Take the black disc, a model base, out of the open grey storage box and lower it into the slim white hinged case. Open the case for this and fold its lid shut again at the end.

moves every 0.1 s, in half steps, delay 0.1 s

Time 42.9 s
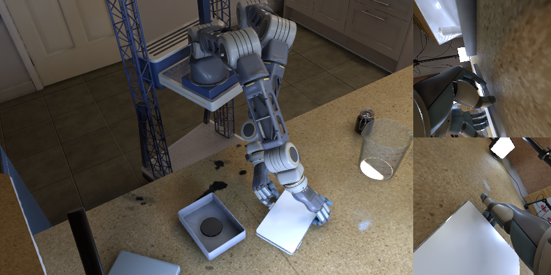C542 R558727410496600504580506440000t554580567i519568588m504571594r489567589e513627480 L534724422555570456555510583017t512481605i513440606m506463562r492466555e545638521

R501500504498496499500 L500496500502504499500
R500502506498492499500r500498500 L500496500505510497500
R498504506500492500500 L501498498503508497500
R496504505 L503500497501506498500
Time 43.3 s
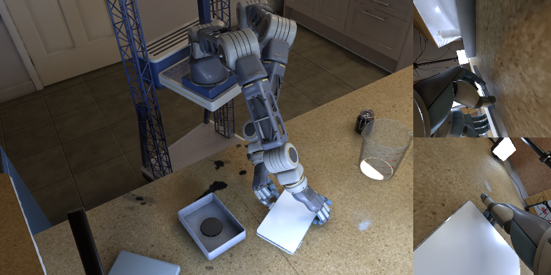C542 R558727411496600503582505443000t554580567i519568588m504571594r489566589e513627479 L534724422554571455558507581017t513481605i512441605m506463562r492466555e545637521

Li500500501
hold
Rr500497500
Ri500499499 Lt497499499
L504496501500498500500
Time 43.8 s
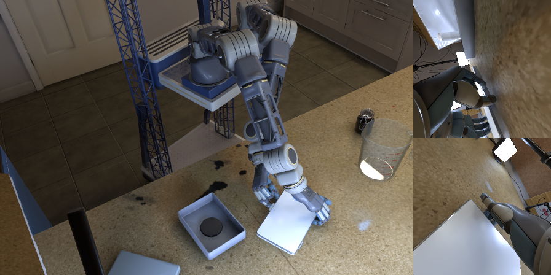C542 R558728411496600503583505444000t554580567i519568588m504571594r489567589e512627479 L534724421554571454560506580017t514481605i512441606m506463562r492466555e546638521

L501496502501492498500t496499499
R499500504 L497496503501486498500
Rr500497500 L498498501503490497500
L499498502505498497500t500500501
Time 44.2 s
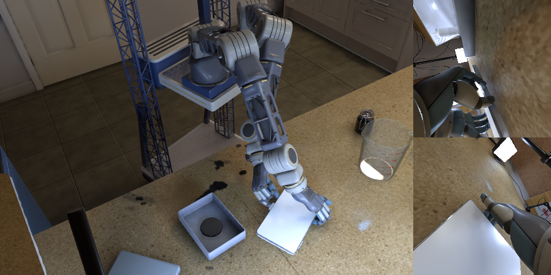C542 R558728411496600503583505444000t554580567i519567587m504570593r489566589e512627479 L533724422557571458555505584016t511480604i513441606m506463562r492466555e542637521

Ri500500501 L502496501503504497500t501500501
L504498501501508498500i500499500
L504500499500508500500t501501500
R496502505 L506500500500508500500
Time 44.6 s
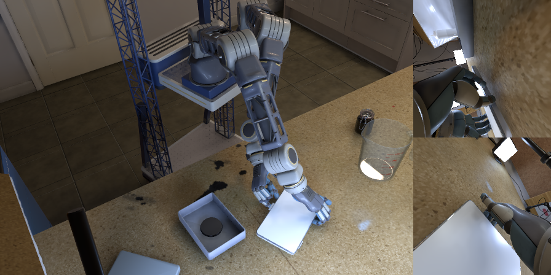C542 R558728411496600503583505444000t554580567i519568588m504570593r489566589e512627479 L534724422557571458558503582016t513480605i513441606m506463562r492466555e541637521

hold
Rr500497499 L504498499t498501500
Li499500499
Lt497501500
Ri500500499 L506498500
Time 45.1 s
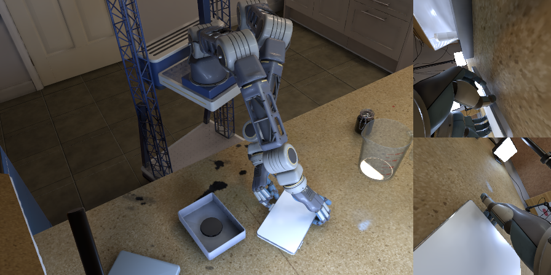C542 R558728411496600503583505444000t554580567i519568588m504570593r489566589e512627479 L534724421556571456560502580016t515480604i513441605m506463562r492466555e543637521

R494504507 L509498497498504501500t496501500
R489508509 L516500494498508501500t497500500i500499500
R486510512i500499500 L522502490498508501500t498494499i501505499m500500499r500500499
R484512512i500497500r501493500 L524500488t498489498i501511498m500500497r500500497
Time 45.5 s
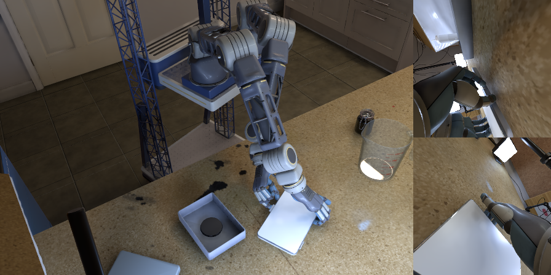C542 R558728411496600502583505444000t554580567i519570588m504571593r488570589e511627479 L534724421553571454563503578016t516480604i513440605m506463562r492466555e545637521

R484512512m500499500 L524502488498502499500t498483496i501516496
Ri500494500r501489499 L522504490496502499500i501516496m500500497
Ri500493499r501487498 Lt497485496i501513496m500500497r500500498
Ri500492499m500497501r501487498 Lt497498500i500507498r500500498
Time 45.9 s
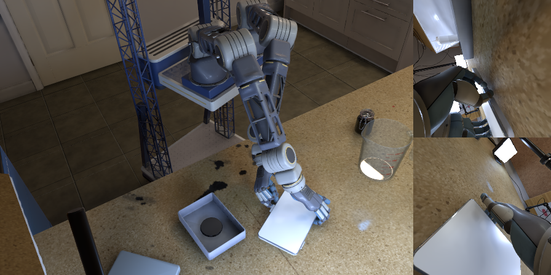C542 R558728412496600502583504444000t554580567i519572588m504573592r489571589e510627479 L535725420552571453564503577000t516468601i514449603m506463559r492466553e546638521

R486510506i500492499m500497501r500487498 L520498496t497505502i499500501r500500498
R489506503i500492499m500497501r500487498 L512496502501494496500t497509503i499496502m499500500r499500500
R494500500i500492499m500497501r500487497 L507496506504488495500t497514504i499490503m500500502r500500503
R497498497r501488497 L500496506504484493500t497517504i498487503m500500502r500500505
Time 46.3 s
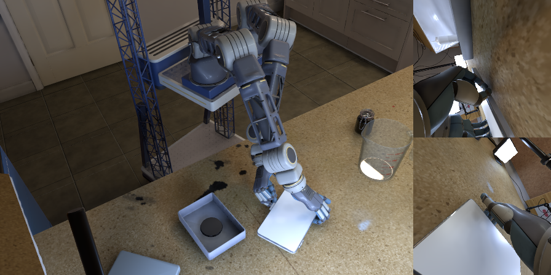C542 R558728412496600503583505445000t554580567i520568588m504570593r489567589e511627479 L534725420553571455563502578000t516466601i515452602m505463557r491466551e545638521

R499494496i499495499 L498498506506482493500t496517503i498487503
Rm500500501 L498498506506484495500t496516502i498488502m500500504
R498496501i499499500m500501500r500494498 L498498506503488497500t496513501i498491501
R498496501i500504501r500496499 L499498504503492497500i498493501
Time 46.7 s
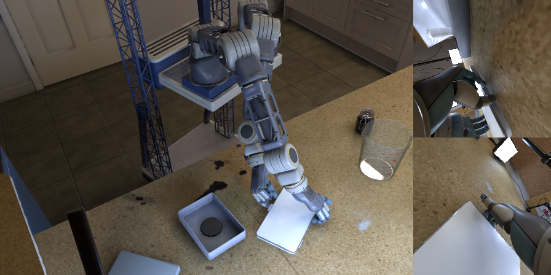C542 R559727411495600503583505444000t554580567i519562587m504569594r490561588e512627479 L533725422560571464554497584018t514482604i513440605m506463560r492466556e534636520

Ri500505501m500501499r499497499
Rm500501500r500498499 Lt497503500
Rm500501500r500499499 Lt499499500i500501500
R498498499r500500499 L502498501498502499500t500488499i501510498m500500499r500500499
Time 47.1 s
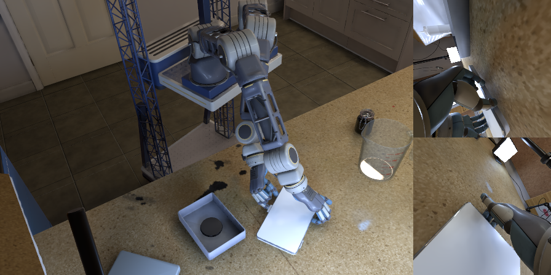C542 R559727411495600503583506444000t554580567i519567588m504570593r489561588e513627479 L533725422562571466552495585025t512488605i512436606m506463562r492466556e531636520

R502496494500504500500r499500500 L497498503498508499500t502475495i503523494m500500497r500500497
R507494490500506500500r500501500 L490500505500512500500t503465488i505533487
R508494494r500502501 Lt503471488i504526488m500500497
R502498499498502499500r500504501 L495498503t499514504i498484505m500500502r500500502
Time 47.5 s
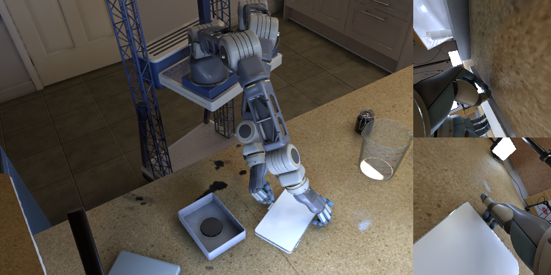C542 R559727409495600504581506442000t554580567i519567588m504571593r489562588e514628479 L532725422560571462557496582000t514465600i515458600m506463560r492466553e533636521

Lm500500503
hold
hold
Lt500503500
